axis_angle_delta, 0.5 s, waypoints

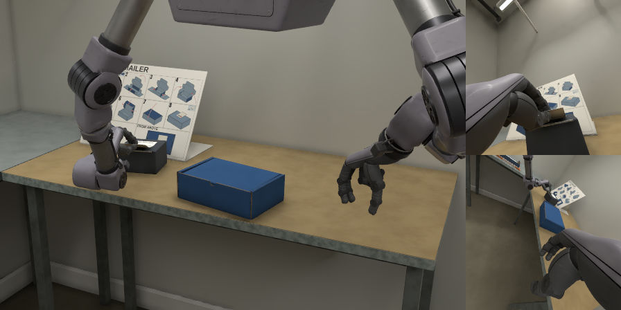R 121 -189 957, 0 0 -100, 34 94 0, 52, tips 15 14 124, 24 81 125, 5 80 126, -11 40 66, -27 38 59. L 229 572 899, 91 15 -40, -31 -42 -86, 0, tips 15 -40 123, 21 -50 125, 5 -54 124, -12 -41 57, -28 -40 51. Base. Camera -893 -633 1415, 76 57 -32, 60 -80 1

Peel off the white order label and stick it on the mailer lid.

right position: 0.0 0.0 0.0; thumb: 0.0 0.0 0.0; index: 0.0 0.0 0.0; middle: 0.0 0.0 0.0; ring: 0.0 0.0 0.0; little: 0.0 0.0 0.0
left position: 0.4 -0.1 6.3; rotation: -0.80 0.05 -0.60 0.1; thumb: 0.1 -0.5 -0.2; index: 0.0 0.5 -0.2; middle: 0.0 0.2 -0.1; ring: 0.0 -0.1 -0.1; little: 0.0 0.0 0.0
